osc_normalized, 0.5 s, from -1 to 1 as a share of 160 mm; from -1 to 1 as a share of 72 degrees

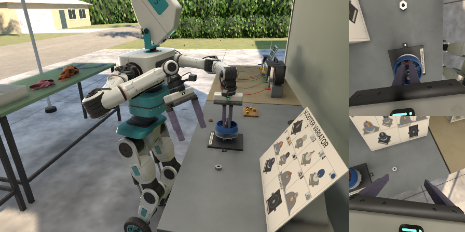R 449 -353 189, 41 -11 -91, -27 -96 0, 126. L 515 -84 103, 0 0 -100, -98 -21 0, 13. Base. Camera 781 -1136 625, -43 81 -40, 89 45 -3

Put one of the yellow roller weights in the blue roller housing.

[0.000, 0.000, 0.000, 0.000, 0.000, 0.000, -0.96, -0.001, -0.001, 0.068, 0.000, 0.000, 0.007, 0.56, 0.000, 0.000, 0.000]
